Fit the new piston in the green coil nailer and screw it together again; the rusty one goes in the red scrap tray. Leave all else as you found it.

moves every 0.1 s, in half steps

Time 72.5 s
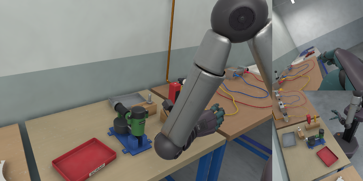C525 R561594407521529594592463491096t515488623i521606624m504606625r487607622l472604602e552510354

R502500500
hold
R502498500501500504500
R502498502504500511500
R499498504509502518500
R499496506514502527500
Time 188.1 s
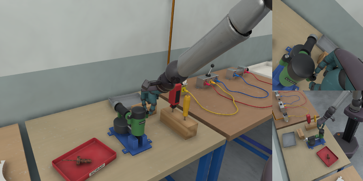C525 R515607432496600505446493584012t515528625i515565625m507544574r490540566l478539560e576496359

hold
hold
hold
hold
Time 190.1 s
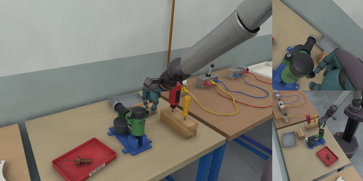C525 R517604429496600505446493584012t515528625i515565625m507544574r490540566l478539560e579494356

hold
hold
hold
hold
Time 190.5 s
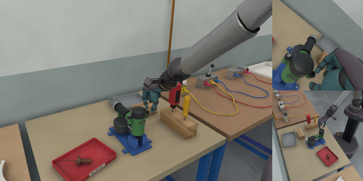C525 R517604428496600505446493584012t515528625i515565625m507544574r490540566l478539560e579494356

hold
R502500500
R502504498
hold
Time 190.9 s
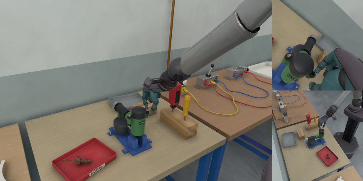C525 R517604428496600505446493584012t515528625i515565625m507544574r490540566l478539560e579494356

R502506498
R502504500
R502504502
R502504502
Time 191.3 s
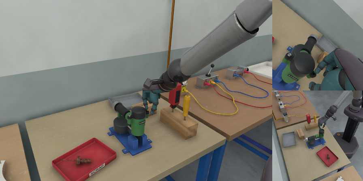C525 R517605428496600505446493584012t515528625i515565625m507544574r490540566l478539560e578494356

R502504502
Ri500502501
R502506500
hold
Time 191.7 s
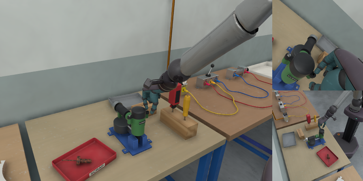C525 R517605429496600506446493584011t515528625i516563625m507544574r490540566l478539560e578495356

Ri499504501
R504506501498500498500
Ri499504501
Ri499504501
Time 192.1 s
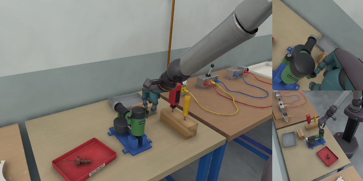C525 R516605429496600506446493584011t515528625i515564625m507544574r490540566l478539560e578495356

hold
Ri499504501
R504506499
hold
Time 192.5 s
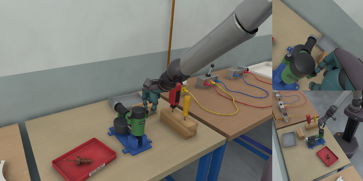C525 R516605429496600506446493584012t515528625i515566626m507544574r490540566l478539560e578495356

Ri500501500
hold
hold
hold
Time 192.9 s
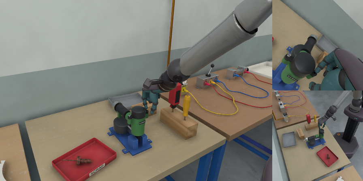C525 R516605429496600506446493584013t515528625i515567626m507544574r490540566l478539560e578495356

Ri500499500
hold
hold
Ri500499500
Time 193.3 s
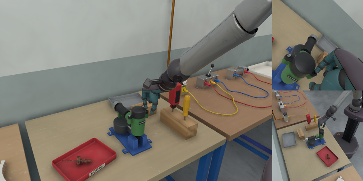C525 R516605429496600506446493584012t515528625i515566626m507544574r490540566l478539560e578495356

hold
Ri500498500
hold
hold
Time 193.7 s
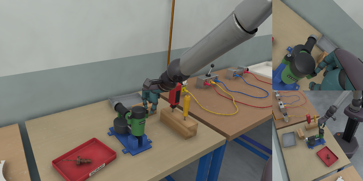C525 R516605429496600506446493584012t515528625i515566626m507544574r490540566l478539560e578495357

hold
hold
hold
hold
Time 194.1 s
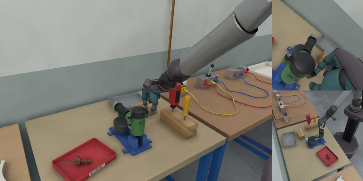C525 R516605429496600506446493584012t515528625i515565626m507544574r490540566l478539560e578495357

hold
hold
hold
R502494498i500501500
